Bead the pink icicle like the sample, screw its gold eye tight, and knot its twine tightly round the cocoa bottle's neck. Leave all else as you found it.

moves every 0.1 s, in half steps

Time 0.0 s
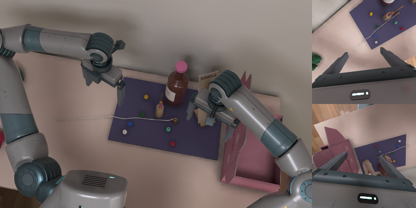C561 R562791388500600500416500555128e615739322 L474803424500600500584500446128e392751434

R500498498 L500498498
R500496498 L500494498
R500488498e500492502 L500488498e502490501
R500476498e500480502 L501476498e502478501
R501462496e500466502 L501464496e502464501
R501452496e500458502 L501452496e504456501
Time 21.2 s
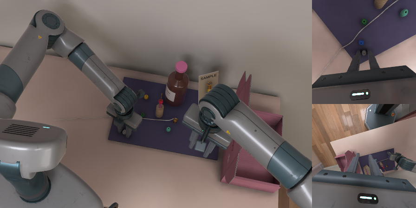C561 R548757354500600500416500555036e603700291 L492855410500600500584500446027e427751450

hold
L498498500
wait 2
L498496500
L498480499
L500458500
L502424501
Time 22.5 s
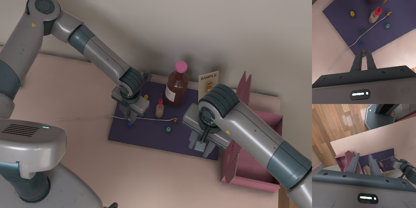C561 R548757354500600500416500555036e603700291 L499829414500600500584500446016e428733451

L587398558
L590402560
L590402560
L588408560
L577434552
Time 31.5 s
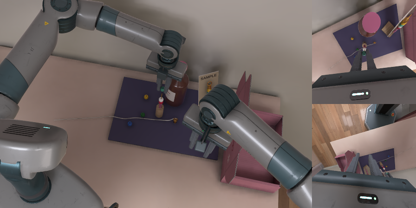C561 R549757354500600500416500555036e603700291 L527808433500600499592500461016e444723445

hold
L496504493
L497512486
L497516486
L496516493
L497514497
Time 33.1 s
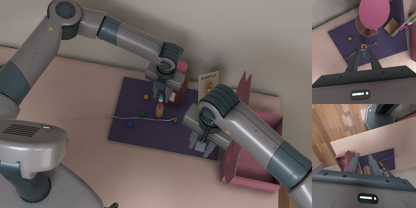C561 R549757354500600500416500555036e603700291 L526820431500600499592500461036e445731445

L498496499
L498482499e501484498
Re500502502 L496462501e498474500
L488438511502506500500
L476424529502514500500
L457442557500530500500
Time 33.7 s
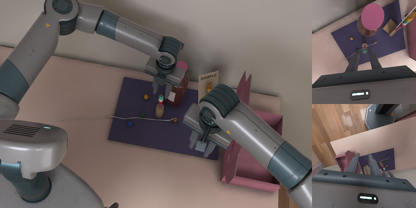C561 R549757354500600500416500555036e603699291 L525812433500600500591500458036e443725446

L440472581500542500500
L434520589500546500500
L440558581500540500500e451540519
L459590556500528500500e474554511
L475606531502516500500e495560503
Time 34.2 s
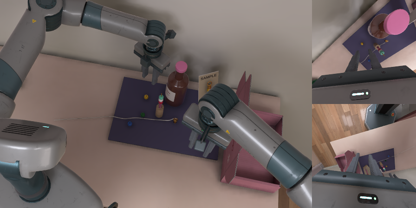C561 R548757355500600500416500555036e603699291 L514816449500600500576500435036e431729450

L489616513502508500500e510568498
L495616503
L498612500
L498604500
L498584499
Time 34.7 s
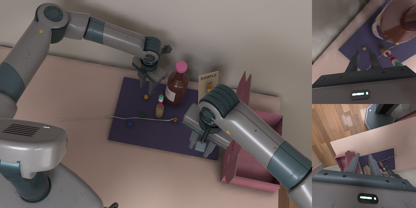C561 R549757354500600500416500555036e603699291 L513841451500600500573500432036e433743449

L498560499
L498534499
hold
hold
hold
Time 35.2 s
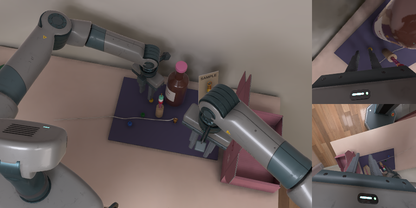C561 R548757354500600500416500555036e603699291 L513849451500600500573500432036e434749448

hold
hold
L498480499500500500532
L498460499e503474503
L498428499e498454507
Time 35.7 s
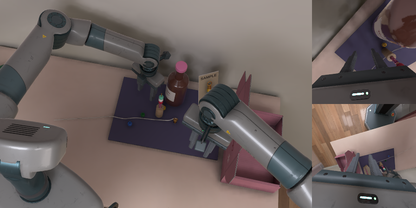C561 R548757355500600499416500555036e603699291 L513847451500600500573500432068e434747448

L498402499e492442508
L498378499e490434509
L498366499e487428507
L496362499e486422503
L498358500e490420501
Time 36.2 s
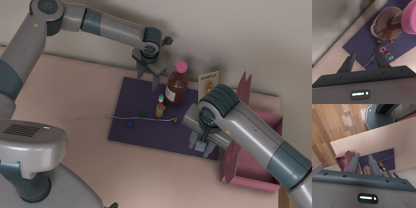C561 R548756354500600500416500555036e603700291 L513823451500600501573500432068e430732450

L498358499e493424498
L502358500e499426494
L520366499498496500500e517434487
L543380499500492500500e546446480
L581414500500486500500e585466468
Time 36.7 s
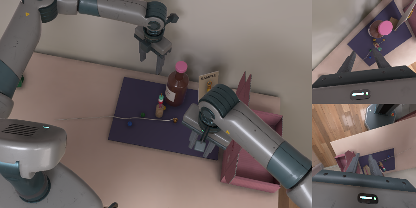C561 R548757354500600500416500555036e603699291 L516794451501600500575500433068e431717449

L607452499500482500500e617490458
L620484500498480500500e631508448
L614502502500482500500
L587510500500486500500
L558512500502490500500
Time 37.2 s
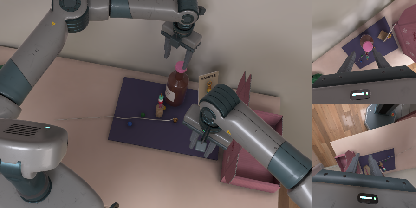C561 R549757354500600499416500555036e603699291 L539789451499600499582500443068e454717439

L527508501
hold
hold
hold
hold
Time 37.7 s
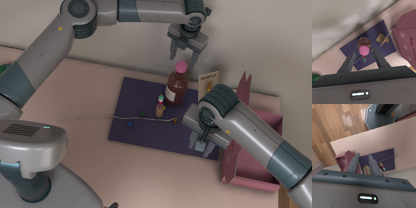C561 R548757354500600500416500555036e603699291 L543790451500600500584500445068e459718436

hold
hold
hold
L495498497
hold
hold
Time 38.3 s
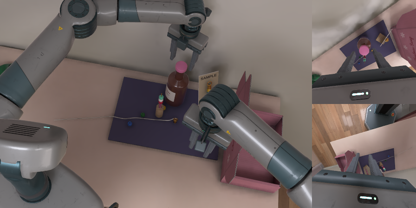C561 R549757354500600500416500555036e603699291 L543790451500600500584500445068e458718437

hold
L496510501
L498522500500498498500
L496538501
L498544500
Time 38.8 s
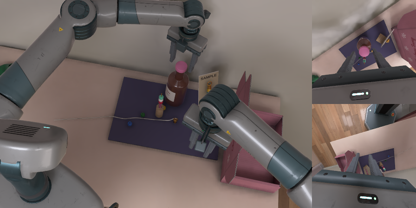C561 R549757354500600500416500555036e603699291 L543795451500600500584500446068e458720437

L496542499
L498534499502500500500
L498520499
hold
hold
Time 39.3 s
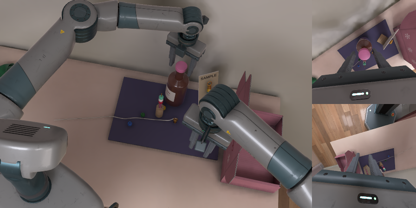C561 R549757354500600500416500555036e603699291 L543800452500600500584500446068e458724437

L496498499500500500460
L496498499500500500460
L496498499500500500460
L496498499500500500490
L496498499500500500490
L496498499500500500490
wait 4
L496496499
L496484499
L496468499e507484494
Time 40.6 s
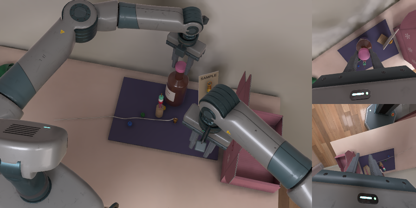C561 R549757354500600500416500555036e603699291 L543801452500600500584500446043e458724438

L498454499e508476492
L499450496e506474492
L497458497e505484495
Le507496496
L496484499500500498500
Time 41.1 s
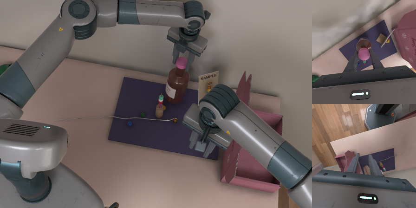C561 R549757354500600500416500555036e603699291 L543794451500600500584500446043e458720437

hold
hold
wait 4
L498492499
hold
hold
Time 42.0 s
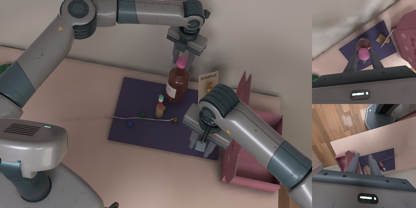C561 R549757355500600500416500555036e603699291 L543793451500600500584500446043e458720437

hold
L477492498
L456494497e462492520
L427494498e434486533
L410492496e419484537
